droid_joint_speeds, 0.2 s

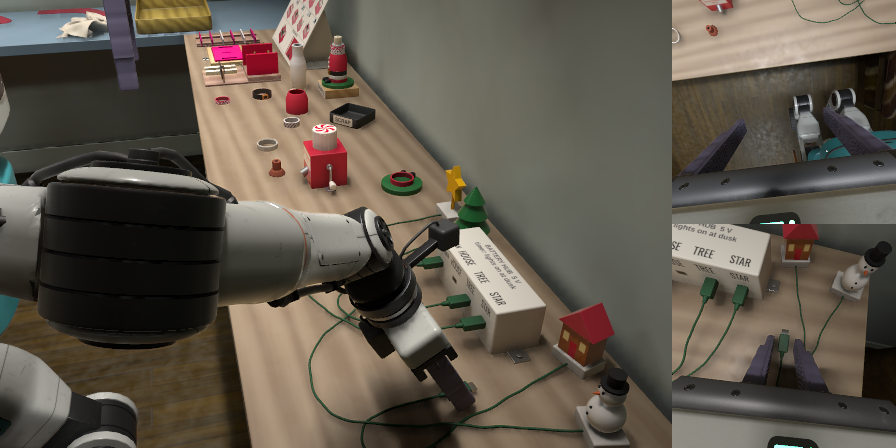R joints 98 36 -125 93 -117 44 -110, 611 -209 17, 50 3 -87, 6 -100 0, 32. L joints 138 60 -99 128 -51 101 -110, 282 231 299, 0 0 -100, 0 -100 0, 128. Torso joints 233. Base. Camera 338 -700 568, 22 83 -51, 97 -26 0

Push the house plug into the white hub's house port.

[-0.01, 0.00, 0.00, 0.00, 0.00, 0.00, 0.00, 1.00, 0.00, 0.00, 0.00, 0.00, 0.00, 0.00, 0.00, 0.00, 0.000, 0.000, 0.000, 0.00]
